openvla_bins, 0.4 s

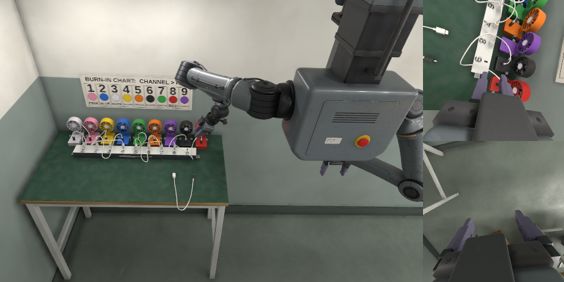R 599 156 1467, -7 77 63, 100 1 9, 94. L -73 -43 1575, -54 48 69, -7 -84 53, 28. Base. Camera 1133, 7 -77 -63

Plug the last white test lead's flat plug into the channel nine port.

128 128 128 128 128 128 255 112 140 112 161 120 96 75 128 128 128
